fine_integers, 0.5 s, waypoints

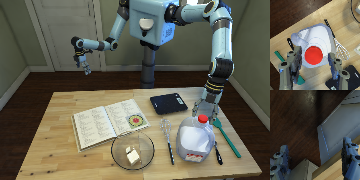R 515 -241 81, 0 0 -100, 0 100 0, 104. L 508 679 251, 20 6 -98, 25 -97 -1, 58. Camera 1077 775 804, -58 -50 -64, -67 74 3
51541,-24121,8089,2,-31415,9,10400,50780,67864,25100,-30632,-3911,-3204,5805

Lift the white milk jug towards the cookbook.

51546,-24130,8081,-1,-31415,3,10400,50868,67908,24786,-30683,-3912,-3272,1797
